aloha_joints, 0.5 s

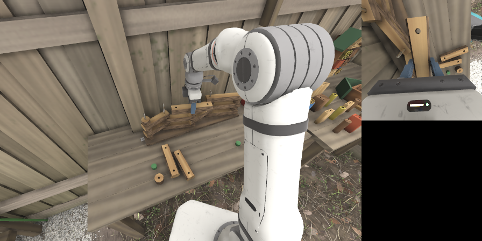R joints -30 24 98 0 59 -84, 522 265 219, 0 -1 -100, -91 -41 0, 43. Torso joints 534. Base. Head 16 48. Camera 0 171 713, 64 18 -74, 27 -96 0
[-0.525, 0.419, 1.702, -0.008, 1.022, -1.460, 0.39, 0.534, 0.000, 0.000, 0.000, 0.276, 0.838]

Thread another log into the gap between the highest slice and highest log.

[-0.605, 0.552, 1.423, -0.004, 1.166, -1.383, 0.28, 0.534, 0.000, 0.000, 0.000, 0.274, 0.838]
